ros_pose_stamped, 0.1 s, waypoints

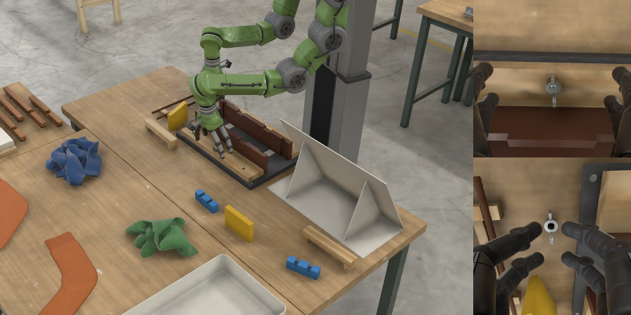R 344 -166 69, 0 0 -100, -27 96 0, 19, tips 19 -17 147, 18 17 147, -18 18 146, -18 -17 146. L 471 129 76, -13 -4 -99, 26 -96 0, 123, tips 17 70 148, 18 -69 148, -18 -69 148, -18 69 148. Base. Camera 1128 1674 1273, -35 -72 -60, -90 43 1
right_pose: {position: {x: 0.3439, y: -0.1663, z: 0.0688}, orientation: {x: -0.135, y: 0.991, z: -0.002, w: 0.001}}
right_gripper: {position: 0.0186}
right_thumb: {thumb_x: 0.0185, thumb_y: -0.0172, thumb_z: 0.1468}
right_index: {index_x: 0.0184, index_y: 0.0174, index_z: 0.1467}
right_middle: {middle_x: -0.0184, middle_y: 0.0176, middle_z: 0.1464}
right_ring: {ring_x: -0.0184, ring_y: -0.0174, ring_z: 0.1464}
left_pose: {position: {x: 0.4713, y: 0.1293, z: 0.0764}, orientation: {x: 0.989, y: 0.133, z: -0.067, w: 0.010}}
left_gripper: {position: 0.1227}
left_thumb: {thumb_x: 0.0169, thumb_y: 0.0701, thumb_z: 0.1481}
left_index: {index_x: 0.0184, index_y: -0.0686, index_z: 0.1476}
left_middle: {middle_x: -0.0184, middle_y: -0.0685, middle_z: 0.1476}
left_ring: {ring_x: -0.0184, ring_y: 0.0686, ring_z: 0.1476}
base: {forward: 0.0000, left: 0.0000, turn_left: 0.000}

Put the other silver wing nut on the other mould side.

right_pose: {position: {x: 0.3439, y: -0.1664, z: 0.0692}, orientation: {x: -0.135, y: 0.991, z: -0.002, w: 0.001}}
right_thumb: {thumb_x: 0.0185, thumb_y: -0.0174, thumb_z: 0.1469}
right_index: {index_x: 0.0184, index_y: 0.0175, index_z: 0.1469}
right_middle: {middle_x: -0.0184, middle_y: 0.0179, middle_z: 0.1465}
right_ring: {ring_x: -0.0184, ring_y: -0.0178, ring_z: 0.1465}
left_pose: {position: {x: 0.4710, y: 0.1296, z: 0.0766}, orientation: {x: 0.989, y: 0.132, z: -0.064, w: 0.009}}
left_gripper: {position: 0.1261}
left_thumb: {thumb_x: 0.0181, thumb_y: 0.0735, thumb_z: 0.1466}
left_index: {index_x: 0.0184, index_y: -0.0736, index_z: 0.1463}
left_middle: {middle_x: -0.0184, middle_y: -0.0744, middle_z: 0.1464}
left_ring: {ring_x: -0.0184, ring_y: 0.0734, ring_z: 0.1463}
base: {forward: -0.0002, left: 0.0000, turn_left: -0.001}
